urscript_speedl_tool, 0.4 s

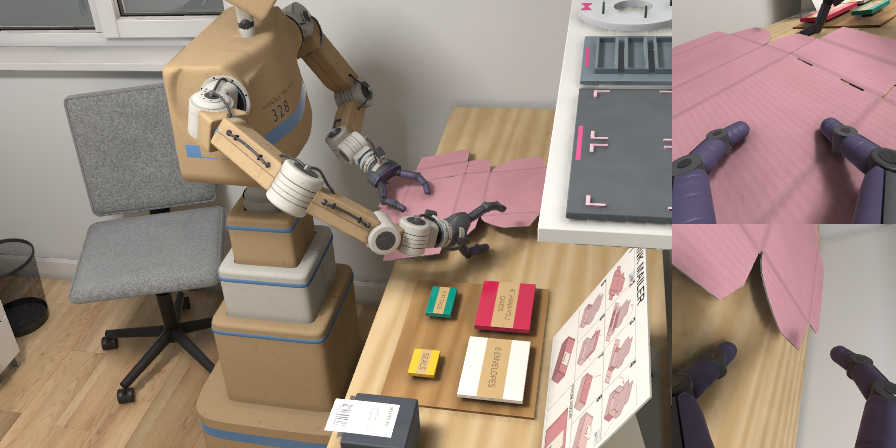R 234 1075 1657, 77 34 54, 38 -92 5, 85, tips 0 -51 146, 0 51 147. L 75 1126 1906, 60 28 -75, -80 19 -57, 65, tips 0 42 146, 0 -40 147. Base. Camera 1140, -6 53 85, 99 11 0

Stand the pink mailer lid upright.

speedl(in_tool([0.060, 0.028, 0.140, 0.00, 0.00, 0.00]), a=5) # right
rq_move(84) # right
set_thumb([0.000, 0.000, 0.000]) # right
set_index([0.000, 0.000, 0.000]) # right
speedl(in_tool([0.000, -0.001, 0.000, 0.00, 0.00, 0.00]), a=5) # left
rq_move(112) # left
set_thumb([0.000, 0.003, 0.000]) # left
set_index([0.000, 0.000, 0.000]) # left
set_base([0.000, 0.000, 0.000])
